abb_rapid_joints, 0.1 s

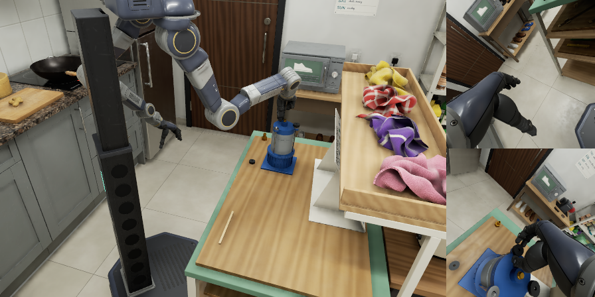R joints -1 32 -5 67 29 -73 -48, 574 -81 1031, 1 -1 -100, 61 79 0, 27, tips 15 25 124, 24 68 125, 6 68 126, -10 40 61, -22 39 56. L joints 2 -39 12 80 35 -5 -26, 191 289 797, 0 0 -100, -96 -29 0, 96, tips 15 12 123, 21 -106 124, 4 -106 125, -13 -107 122, -28 -104 102. Torso joints 815. Base. Camera -230 -1092 1655, 39 75 -53, 89 -45 2
T_ROB_R: MoveAbsJ [-1.3,32.2,-5.0,67.2,29.1,-73.4,-48.2], vmax, fine, tool0;
T_ROB_R: g_MoveTo 27.5;
T_ROB_R: Set_thumb [15.0,25.4,124.3];
T_ROB_R: Set_index [24.4,67.8,125.2];
T_ROB_R: Set_middle [5.7,67.9,125.5];
T_ROB_R: Set_ring [-10.1,40.4,61.3];
T_ROB_R: Set_little [-21.6,39.1,55.6];
T_ROB_L: MoveAbsJ [1.7,-39.3,12.4,79.6,35.2,-5.0,-25.7], vmax, fine, tool0;
T_ROB_L: g_MoveTo 96.0;
T_ROB_L: Set_thumb [15.0,12.0,123.1];
T_ROB_L: Set_index [21.1,-105.7,124.2];
T_ROB_L: Set_middle [4.0,-106.2,125.3];
T_ROB_L: Set_ring [-12.6,-106.9,121.5];
T_ROB_L: Set_little [-28.2,-104.4,102.2];
Set_torso [815.1];
Set_base [0.0,0.0,0.0];

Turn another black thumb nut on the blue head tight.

T_ROB_R: MoveAbsJ [1.7,42.6,-7.5,50.9,40.8,-83.7,-76.0], vmax, fine, tool0;
T_ROB_R: g_MoveTo 27.4;
T_ROB_R: Set_thumb [14.8,25.8,124.3];
T_ROB_R: Set_index [23.4,67.8,125.2];
T_ROB_R: Set_middle [5.7,67.1,125.5];
T_ROB_R: Set_ring [-10.1,40.4,64.9];
T_ROB_R: Set_little [-21.0,39.2,58.4];
Set_base [0.1,0.0,0.0];
